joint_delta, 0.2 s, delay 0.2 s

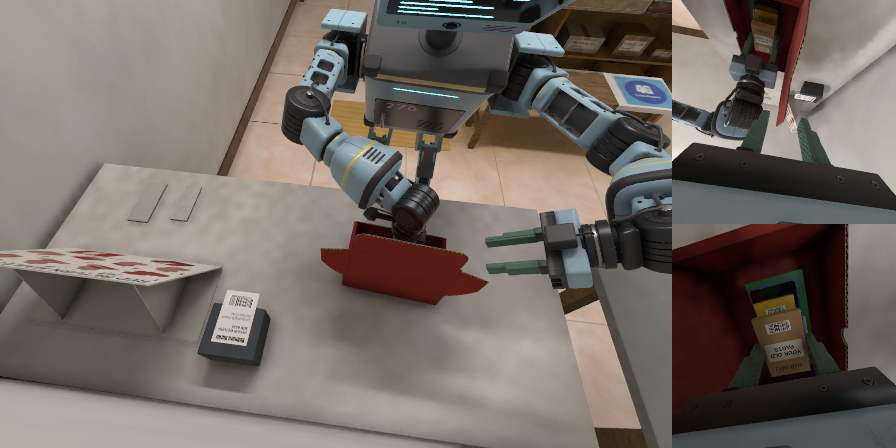R joints 132 7 -103 72 -78 82 -26, 576 -4 70, 0 1 -100, -100 2 0, 56. L joints 133 29 -79 52 -44 83 -62, 659 129 297, -1 -81 -59, 100 -1 0, 40. Torso joints 317. Base. Camera 945 -92 770, -52 -9 -85, -20 98 1

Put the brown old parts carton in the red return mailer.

R483499492500487484502513 B500500500
